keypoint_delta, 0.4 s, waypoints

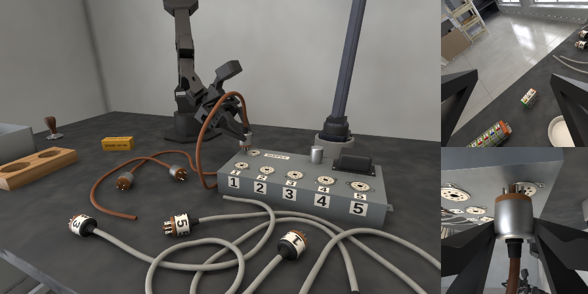R 51 189 553, 67 60 -42, 51 3 86, 30. L 548 -15 169, -75 37 -55, -40 42 82, 66. Camera 1087, -2 37 93, 100 5 0

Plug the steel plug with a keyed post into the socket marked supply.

R515503501506500509496499492 L500500500
